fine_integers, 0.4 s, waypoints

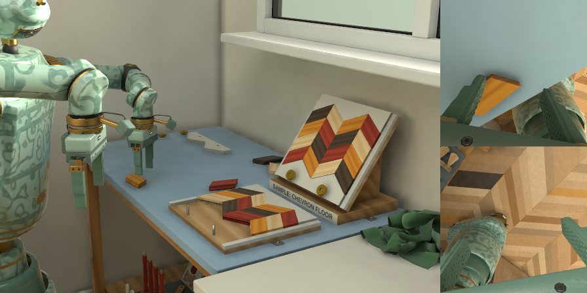R 417 -382 215, 0 0 -100, 0 -100 0, 110. L 395 201 64, 0 -4 -100, -20 -98 4, 66. Base. Camera 760 -1437 628, -8 95 -29, 100 8 0
41651,-38195,21544,31410,25,-16,11000,39549,20133,6449,30835,-3163,136,6583,0,0,0

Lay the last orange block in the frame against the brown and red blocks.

41664,-38203,21536,31403,25,-6,11000,37272,23021,5492,29402,-11137,108,6583,4,-13,4
